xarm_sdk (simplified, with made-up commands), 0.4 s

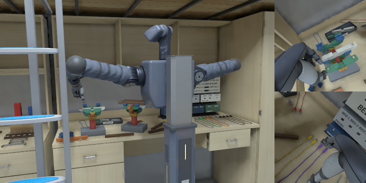R 383 -326 156, -18 21 -96, 96 26 -12, 96, tips 15 -12 123, 21 106 124, 4 106 125, -13 107 122, -28 104 102. L 365 448 255, 0 -25 -97, -100 9 -3, 9, tips 15 -29 123, 15 -63 124, 6 -43 73, -10 -40 65, -22 -39 59. Base. Camera -1149 638 478, 93 -35 -11, -36 -93 -2
right.set_servo_cartesian([383.3, -325.5, 156.3, -172.7, -14.1, 103.6])
right.set_gripper_position(850)
right.move_thumb(14.9, -12.1, 123.1)
right.move_index(21.1, 105.7, 124.2)
right.move_middle(3.9, 106.3, 125.3)
right.move_ring(-12.6, 106.7, 121.6)
right.move_little(-28.2, 104.4, 102.2)
left.set_servo_cartesian([365.5, 448.3, 254.8, -178.5, -14.2, -95.6])
left.set_gripper_position(80)
left.move_thumb(15.3, -29.2, 123.4)
left.move_index(15.4, -63.4, 124.4)
left.move_middle(6.1, -43.0, 73.0)
left.move_ring(-9.8, -40.3, 64.8)
left.move_little(-21.6, -39.4, 58.8)
base.move(0.0, 0.0, 0.0)

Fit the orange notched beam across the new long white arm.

right.set_servo_cartesian([383.1, -325.6, 156.5, -172.7, -14.1, 103.6])
right.move_thumb(14.9, -12.0, 123.1)
left.set_servo_cartesian([341.0, 532.1, 253.4, -179.4, -3.3, -96.4])
left.set_gripper_position(114)
left.move_thumb(15.3, -26.9, 123.9)
left.move_index(15.3, -66.4, 125.2)
left.move_middle(6.2, -43.1, 73.9)
left.move_ring(-9.8, -40.3, 65.8)
left.move_little(-20.7, -39.4, 59.2)
